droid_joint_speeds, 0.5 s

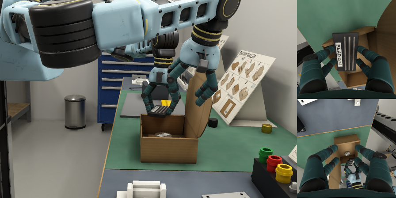R joints 78 68 -65 100 -70 97 45, 444 -276 211, -11 37 -92, -97 16 17, 39, tips 18 -28 131, 19 28 131, -19 28 131, -19 -27 132. L joints 69 15 -73 95 -109 102 50, 434 1 103, -1 1 -100, 91 -42 -1, 49, tips 19 31 130, 19 -34 131, -19 -33 131, -19 32 131. Torso joints 734. Base. Camera 255 -976 357, 14 97 -22, 99 -13 4

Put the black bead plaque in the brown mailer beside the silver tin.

[0.00, -0.01, 0.00, 0.00, 0.00, 0.00, 0.01, 0.65, 0.000, 0.000, 0.000, 0.000, 0.000, 0.000, 0.000, 0.000, 0.000, 0.000, 0.000, 0.000, 0.01, -0.57, -0.10, -0.65, -0.13, -0.13, 0.42, 0.69, 0.000, 0.000, 0.000, 0.000, 0.000, 0.000, 0.000, 0.000, 0.000, 0.000, 0.000, 0.000, 0.000, 0.000, 0.000, 0.000]
